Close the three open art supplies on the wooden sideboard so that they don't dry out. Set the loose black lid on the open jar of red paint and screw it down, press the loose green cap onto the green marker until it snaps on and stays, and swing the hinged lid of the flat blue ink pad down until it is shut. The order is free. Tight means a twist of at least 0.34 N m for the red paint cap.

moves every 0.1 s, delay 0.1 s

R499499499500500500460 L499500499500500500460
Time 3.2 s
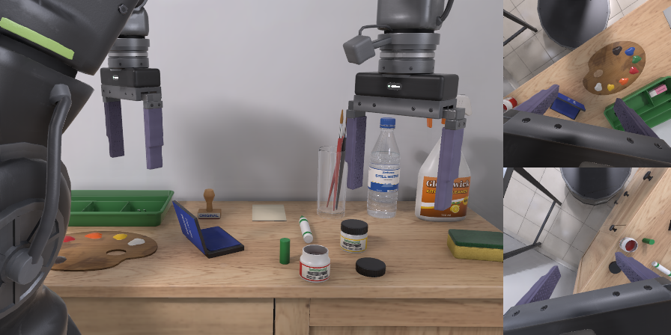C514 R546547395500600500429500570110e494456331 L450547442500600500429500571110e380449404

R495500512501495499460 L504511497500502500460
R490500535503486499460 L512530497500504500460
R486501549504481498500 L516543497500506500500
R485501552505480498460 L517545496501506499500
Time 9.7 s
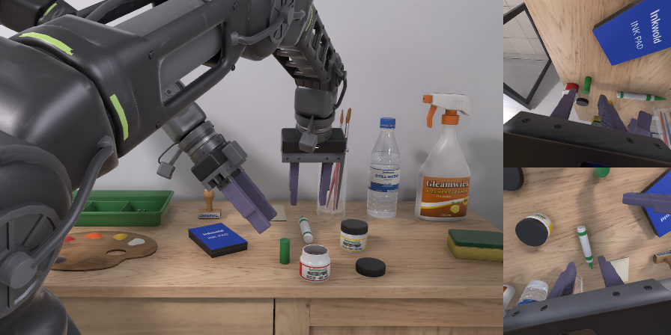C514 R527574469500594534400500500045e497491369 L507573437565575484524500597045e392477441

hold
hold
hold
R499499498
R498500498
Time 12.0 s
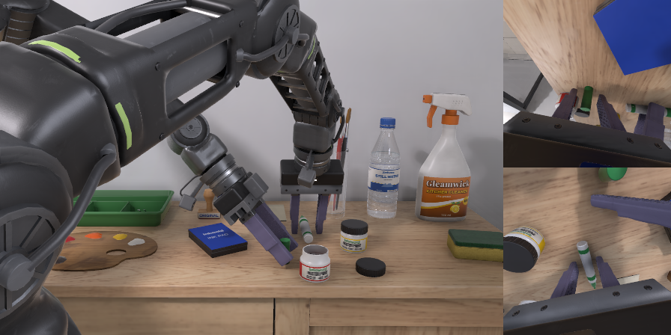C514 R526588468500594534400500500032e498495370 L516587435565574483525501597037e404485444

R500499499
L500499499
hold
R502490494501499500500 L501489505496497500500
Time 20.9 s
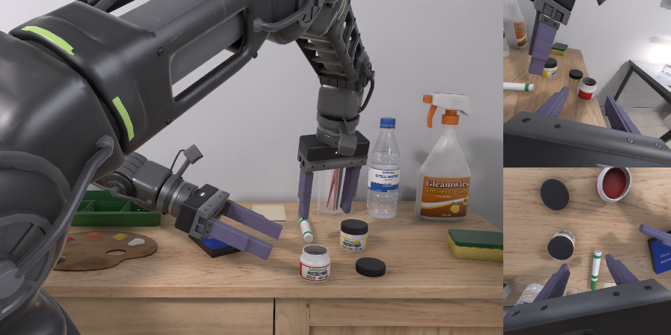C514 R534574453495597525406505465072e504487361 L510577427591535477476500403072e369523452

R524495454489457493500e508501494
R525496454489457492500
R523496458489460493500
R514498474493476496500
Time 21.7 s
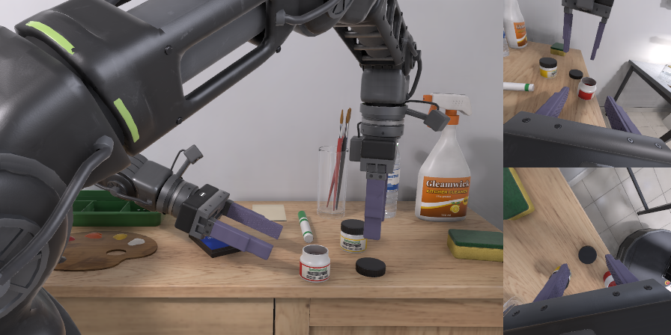C514 R549571428500600500467500406072e509485355 L510577427591535478476500403072e369523452

hold
R500503499 L502502498
R500522499 L514513495
R500540499 L525522492
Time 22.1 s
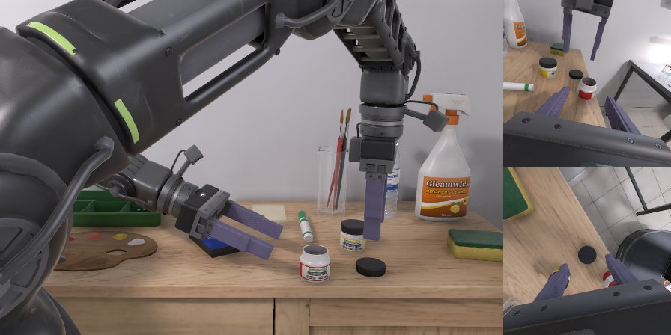C514 R549572428499600500467499406072e509486356 L510577427591535478476500403072e369524452

R500540499 L528519491
R500527499 L524511492
R499513499501500499500 L521506493500499500500
L519504494
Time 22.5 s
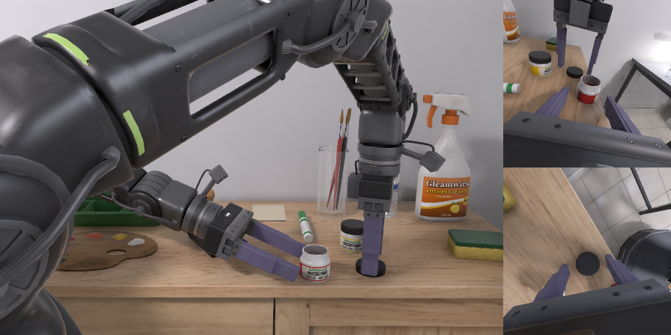C514 R549588428499600499467499406072e511492358 L521585424591535477476500403072e379537453

L511502496
hold
L500499499
hold
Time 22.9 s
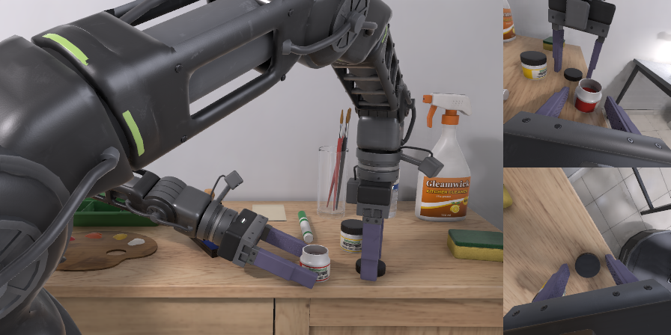C514 R549589428500600500467500406072e511492358 L526587422591535478476500403072e384541452

R500499499500500500460 L500499499500500500460
R500499499500500500460 L500499500500500500460
R499499499500500500460 L499499499500500500460
L499499499
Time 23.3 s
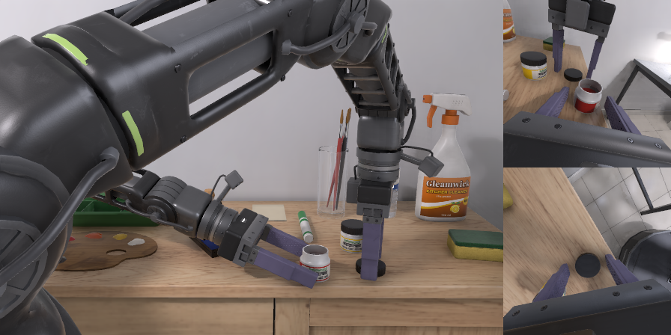C514 R549589428500600500467500406072e511492358 L527587422591535478476500403072e384541453

R500499499500500500460 L500499499500500500460
R500499499500500500460 L500500499500500500460
R500500499500500500460 L499500499500500500460
R499500499500500500490 L499500499500500500490
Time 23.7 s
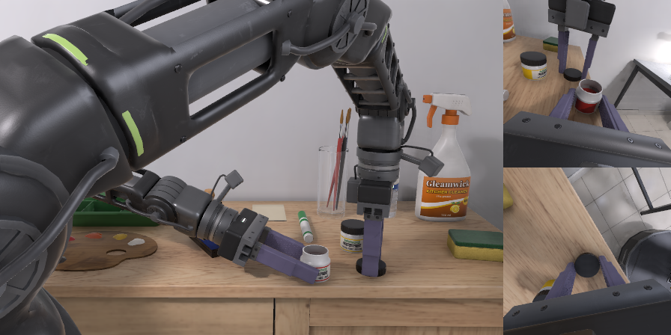C514 R549589428500600500467500406047e511492358 L527587422591534478476500403047e384541453

R498497499500499500490 L500500499500500500490
R491483497500493500490 L500500499500500500490
R483468496500486500500
R478464495500481500500
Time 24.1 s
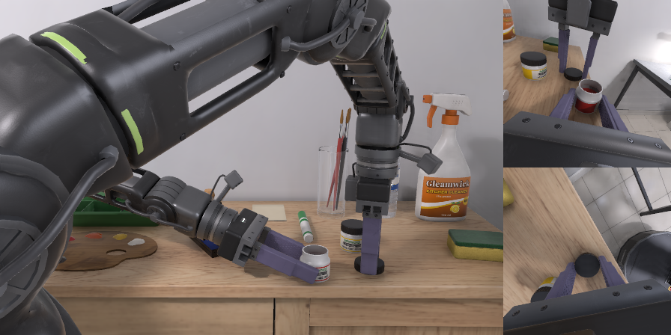C514 R548586428500600500471500404047e511489357 L527587422591534478476500403046e384541452

R476468494500478500500
R473474493500472501500
R470480493500466501500
R468484492499463500500
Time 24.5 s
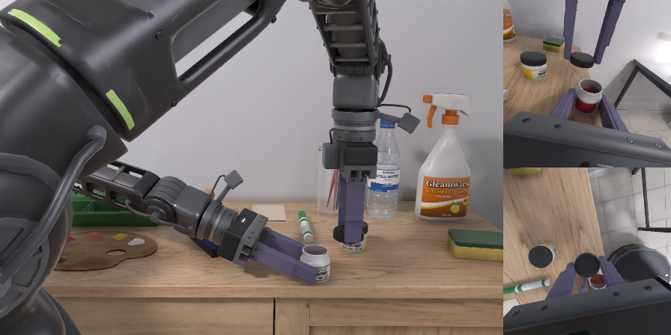C514 R537572425500600500506500400047e507477350 L527586422591534478476500403046e384541452

R469486492499465500500
R480492495500479501500
R493497498500493501500
hold
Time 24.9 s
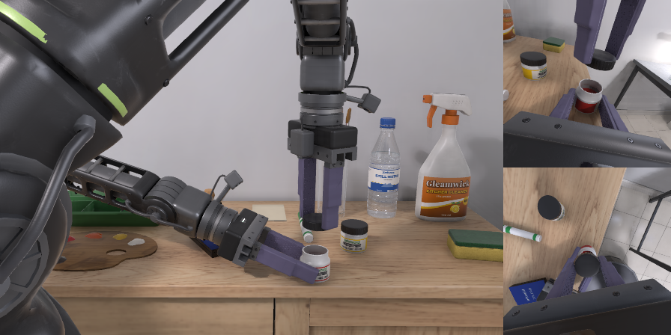C514 R525567423500600500551500414047e505471345 L527586422591534478476500403046e384541453

hold
R501515499
R501528499
R501526499
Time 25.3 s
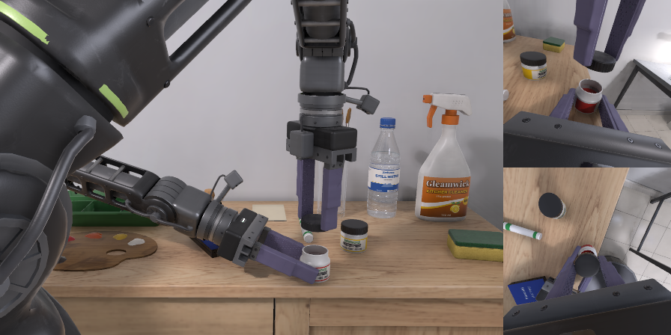C514 R525569423500600500552500414047e506472346 L527587422591534478476500403046e384541453

R500516500
R500512499
R500510499
R499506499
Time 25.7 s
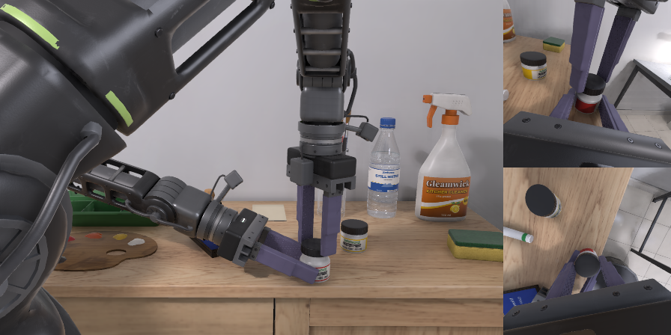C514 R526578423500600500551500414047e508475348 L527587422591534478476500403046e384541452

hold
hold
R500504499500522500500
R500504499500543500500
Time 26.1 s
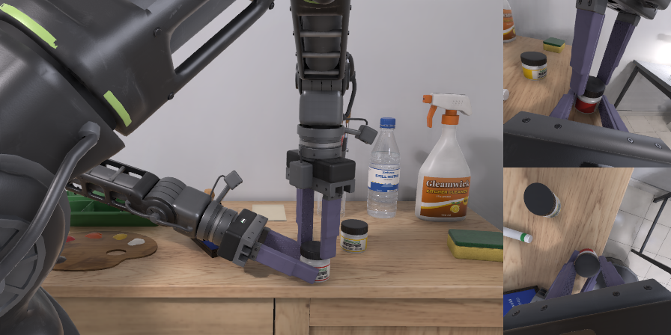C514 R525579423500600500551500414047e508475348 L527586422591534478477499403046e384541452

R500505499500551500500
R500504499500552500500
R500504499500552500500
R500504499500552500500
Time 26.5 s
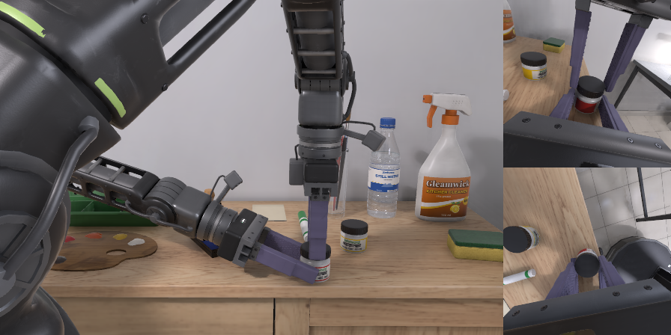C514 R525579423500600500483500401047e504474350 L527586422591534478476500403046e384541452

R500504499501551500500
R500504499501552500500
R500504499501552500500
R500504499500552499500
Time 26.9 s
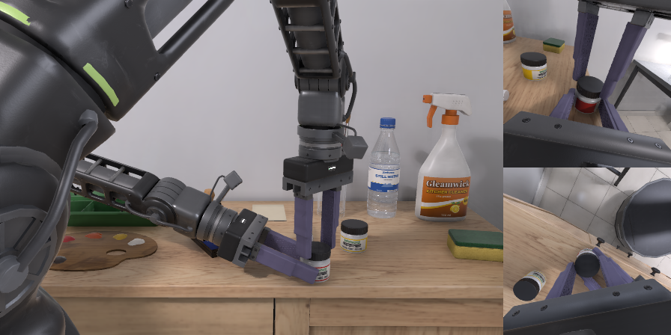C514 R525579422499600500419499441047e500472352 L527586422592534478476500403046e384542452

R500504499500551499500e485498509
R500504499501552499500e485498509
R500504499501552499500e487499509
R500504499500552499500
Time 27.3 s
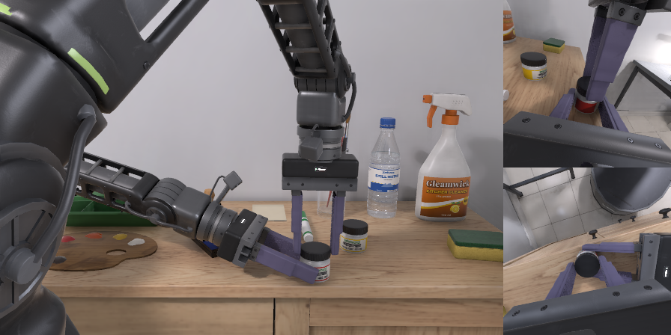C514 R525579422500600500401500515047e494471355 L527587422592533478476500403046e384542452

R500504499500552500500
R500504499500552499500
R500504499500552499500
R500504499500552499500
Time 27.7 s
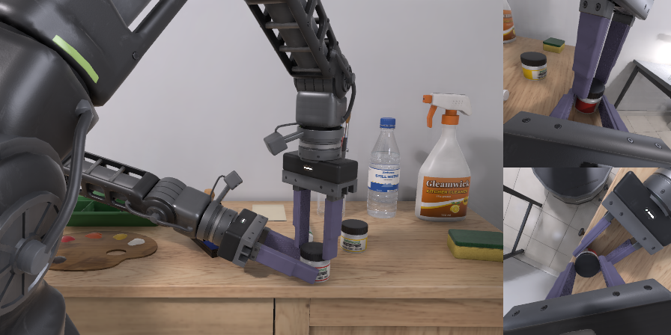C514 R525579423500600500441500580047e489470358 L527587422592534478476500403046e384542452

R500504499500552500500
R500504499500551499500
R500504499500551499500
R500504499500552499500
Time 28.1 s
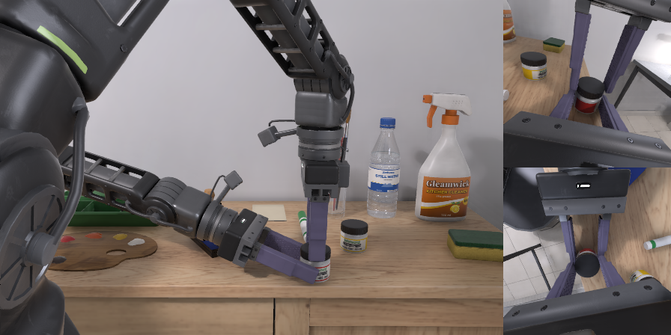C514 R525579423500600500514500599047e483471361 L527587422591534478476500403046e384542452

R501504499500552500500
R501504500500548500500
R501504499500531499500e488506509
hold
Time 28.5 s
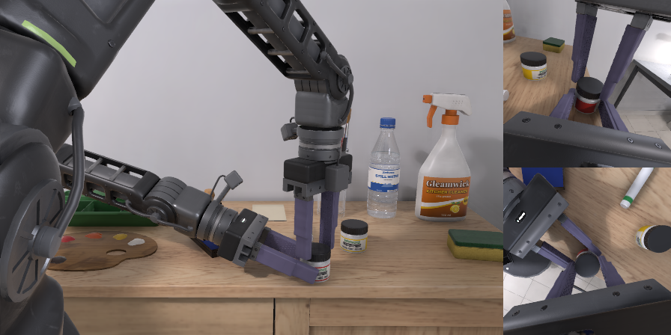C514 R525580423499600499577501563047e478473365 L527586422591534477476500403046e385540453

hold
hold
R500504499501503499521 L499500499500499501524
hold
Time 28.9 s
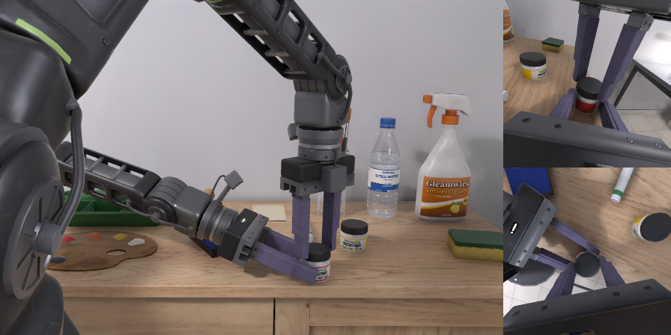C514 R525580423500600499582501557047e476473366 L527587422591534477475500403046e385540453

R501503499500503500500 L499500499500498501500
hold
hold
R499499499 L500498499
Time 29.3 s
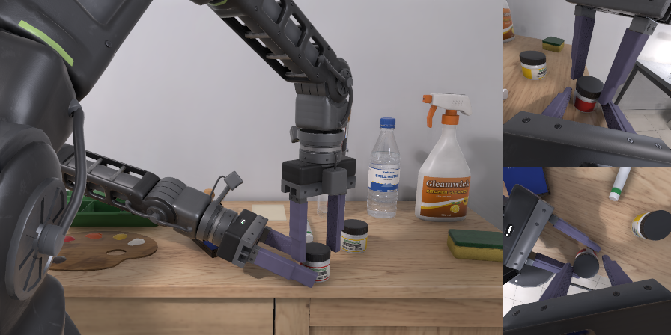C514 R525581423500600499584501555065e476474366 L526587422591534477476500403066e384541453

R499490498 L491495501
R498473497 L475490506
R497461495 L464486509
R496459493 L461483509
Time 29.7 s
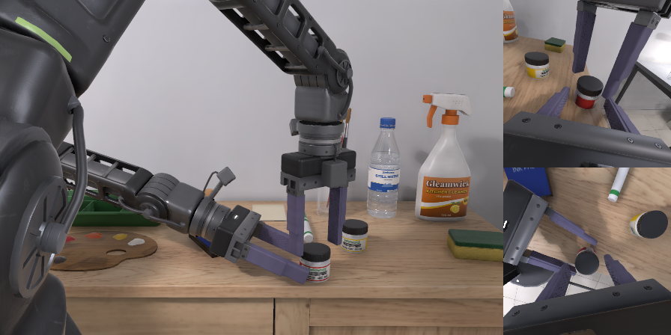C514 R525575422500600500584500554068e475471364 L521585424591535478477500403070e379538453

R495461490 L462482508
R493462487 L463481508
R494470489 L471485506
R497486494 L487492502
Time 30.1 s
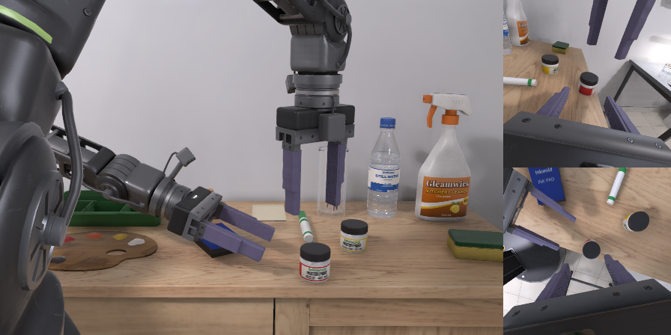C514 R523558419500600500584500554068e472462356 L504577428591535478477500403070e364522451

L498498500
hold
hold
L489482495
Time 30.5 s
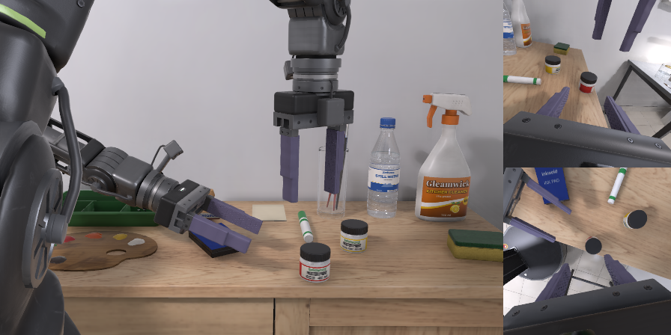C514 R522555418500600500584500554068e471461355 L501575429591535478477500403070e362517450

R500499498 L479466491
L476461489
L478464490
L487478493
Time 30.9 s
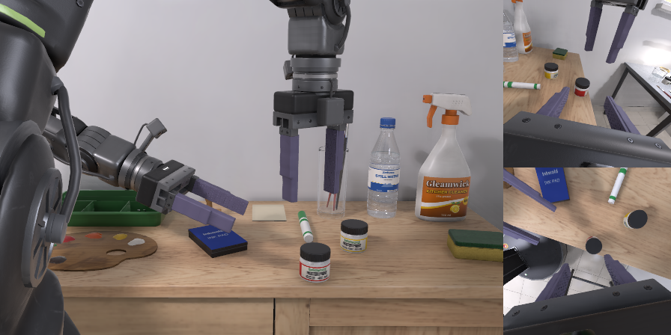C514 R522554417500600500584500554068e471461355 L494564426591535478477500403070e355504445

L496492496
hold
hold
hold
